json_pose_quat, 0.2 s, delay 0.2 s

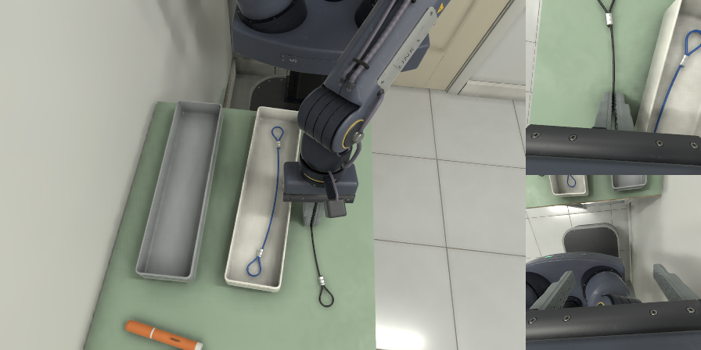R 232 -200 264, 0 0 -100, 0 -100 0, 110. L 577 -19 14, 27 3 -96, 9 -100 0, 4. Camera 798 -89 624, -43 -4 -90, -11 99 1
{"right": {"position": [0.232, -0.200, 0.264], "rotation": [0.000, -1.000, 0.000, 0.001], "gripper": 0.110}, "left": {"position": [0.577, -0.019, 0.014], "rotation": [0.007, -0.989, -0.047, -0.138], "gripper": 0.004}}

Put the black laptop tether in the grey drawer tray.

{"left": {"position": [0.577, -0.018, 0.017], "rotation": [0.007, -0.989, -0.047, -0.139], "gripper": 0.001}}
